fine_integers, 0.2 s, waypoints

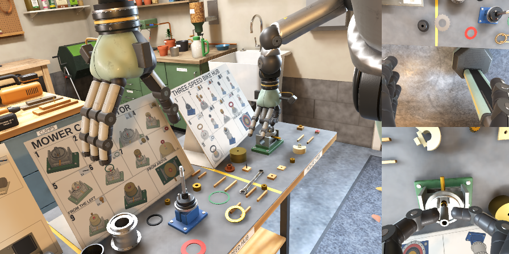R 533 -257 83, -1 1 -100, -4 100 1, 14, tips 0 -17 129, 23 99 132, 0 15 131, -23 99 132. L 386 398 360, -1 0 -100, 0 -100 0, 126, tips 0 76 145, 23 -74 147, 0 -74 147, -23 -74 147. Base. Camera 23 641 535, 66 -65 -39, -73 -68 -11
53331,-25721,8338,597,-31360,-141,1383,0,-1664,12897,2303,9938,13170,0,1489,13063,-2303,9940,13168,38581,39771,36027,-31370,44,120,12610,0,7575,14486,2303,-7408,14653,0,-7408,14653,-2303,-7408,14653,0,0,0

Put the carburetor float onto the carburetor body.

53339,-25717,8344,596,-31357,-141,1389,0,-1702,12900,2303,10174,12979,0,1506,13056,-2303,10220,12932,38600,39782,36016,-31388,44,121,12610,0,7575,14486,2303,-7408,14653,0,-7408,14653,-2303,-7408,14653,-4,-3,-1
